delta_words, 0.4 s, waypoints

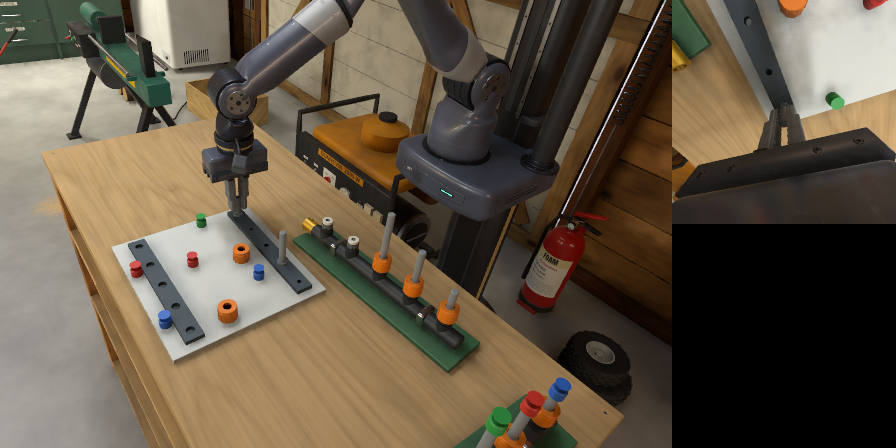R -144 532 750, 1 100 0, -84 1 -54, 11. Base. Camera 577, 6 60 80, 100 -10 0

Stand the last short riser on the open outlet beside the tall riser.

R right 26 up 46 near 14 cw 8 close 4 B500500500
